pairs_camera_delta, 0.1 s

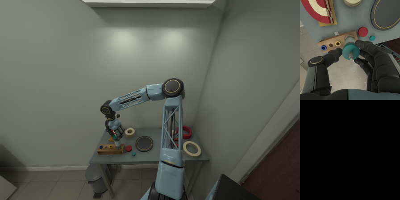R -285 297 838, 3 88 47, 95 12 -28, 49, tips 0 -34 176, 30 23 176, 0 38 178, -30 25 177. Camera 1722, 0 -88 -48

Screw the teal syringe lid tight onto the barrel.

position x=+0 y=+4 z=+3 rotation rx=+0.1 ry=+0.0 rz=+0.0 grip=-15 thumb thumb_x=+0 thumb_y=+18 thumb_z=-5 index index_x=+0 index_y=-1 index_z=+0 middle middle_x=+0 middle_y=-22 middle_z=-6 ring ring_x=+0 ring_y=-6 ring_z=-2
